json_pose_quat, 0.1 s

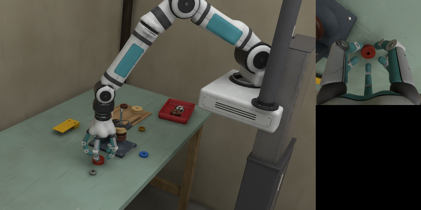R 448 392 45, 0 0 -100, 24 97 0, 57, tips 0 -37 147, 35 -11 147, 21 29 146, -22 29 147, -35 -11 147. Camera -269 1315 789, 43 -80 -41, -85 -52 12
{"arm": {"position": [0.448, 0.392, 0.045], "rotation": [0.001, 0.120, 0.993, 0.001], "gripper": 0.057, "thumb": [0.000, -0.037, 0.147], "index": [0.035, -0.011, 0.147], "middle": [0.021, 0.029, 0.146], "ring": [-0.022, 0.029, 0.147], "little": [-0.035, -0.011, 0.147]}}

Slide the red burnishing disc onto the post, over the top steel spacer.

{"arm": {"position": [0.452, 0.394, 0.029], "gripper": 0.050, "thumb": [0.000, -0.032, 0.145], "index": [0.028, -0.009, 0.145], "middle": [0.017, 0.024, 0.144], "ring": [-0.018, 0.024, 0.145], "little": [-0.028, -0.009, 0.145]}}
